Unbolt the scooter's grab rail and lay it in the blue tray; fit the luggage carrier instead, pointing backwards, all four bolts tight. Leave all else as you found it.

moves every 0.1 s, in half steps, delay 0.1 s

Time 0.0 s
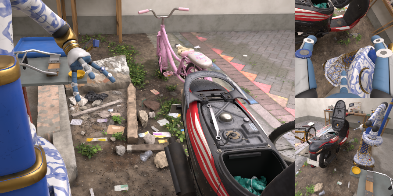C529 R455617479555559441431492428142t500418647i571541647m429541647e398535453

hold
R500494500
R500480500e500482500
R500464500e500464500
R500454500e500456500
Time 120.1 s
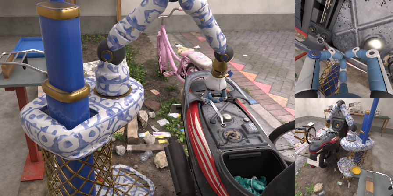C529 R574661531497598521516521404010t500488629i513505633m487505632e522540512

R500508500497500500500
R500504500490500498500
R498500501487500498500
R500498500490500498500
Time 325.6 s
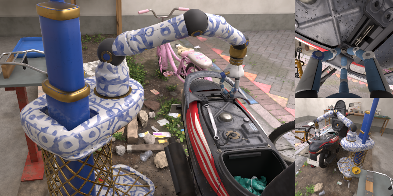C529 R602661555500600500500500600021t500482646i516509646m484509646e542567511

R500498500500620500500
R500500500500620500500
R498500501498618501500
R500498500498620501500e495486525
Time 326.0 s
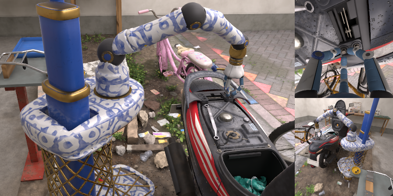C529 R602661555500600500578500562021t500482646i516509646m484509646e540563516

R500498500500620500500
R500500500500620500500
R498500501498618501500
R500500500498618501500e494490526
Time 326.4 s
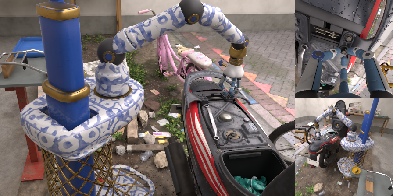C529 R602661555500600500594500466021t500482646i516509646m484509646e539560522

R500498500499620498500
R500500500499618498500
R500500500500618500500
R499500498500620500500e494492526
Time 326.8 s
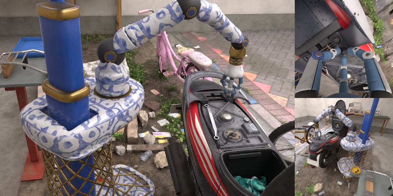C529 R602661555500600500542500409021t500482646i516509646m484509646e537557529

R499500498498618501500
R500500500498618501500
R501502502499618498500
R500504500499618498500e494498529
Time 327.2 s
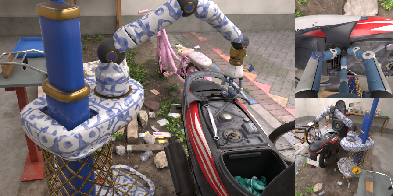C529 R602661555500600500456500410021t500482646i516509646m484509646e536556536

R498506501498616501500
R500508500498582501500
R500508500499534498500t500501500e497504524
R499506498499508498500t500505500i496498500m504498500
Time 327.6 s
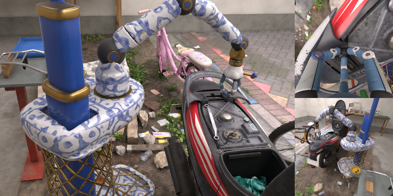C529 R602663555500600500413500451021t500482646i516509646m484509646e535557541

hold
Rt500505500i496498500m504498500
Rt500504500i496498500m504498500
Rt500503498i496498498m504498498
Rt500507496i491495495m508495495
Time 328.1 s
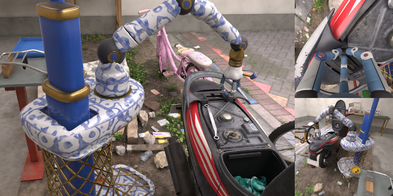C529 R602663555500600500413500451011t500487647i512507647m489507647e535557542

R500500500t500510494i487492492m512493492
R500498500500498500500i488493492m511493493
R500498500501464502500i489493493m509494494
R500498500501418502500t500506497i493495495m506496496
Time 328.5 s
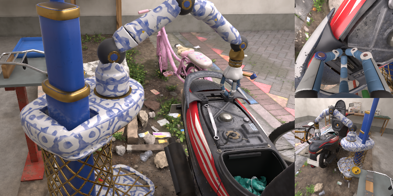C529 R602663555500600500424500435009t500488646i510507646m490505645e535557541

R500498500502388499500i492494495m507496496
R500498500502382499500t500507497i492493495m509496495
R500498500500382500500t500508496i492491494m512497494
R500498500500380500500e510504462
